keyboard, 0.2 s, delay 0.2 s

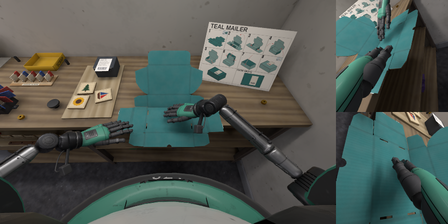R 76 559 315, 7 100 0, -88 6 48, 29, tips 55 104 74, 27 143 97, 4 153 103, -18 145 97, -40 124 84. L -236 555 217, 19 97 12, -82 23 -53, 29, tips 56 -104 75, 27 -143 96, 4 -153 102, -17 -145 98, -39 -120 88. Base. Head -1 55. Camera 1437, 0 82 57, 100 0 0

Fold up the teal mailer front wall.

R> d6 r1 w12 i2 q7 l3 middle 0 -2 1 L> d29 f12 s33 e2
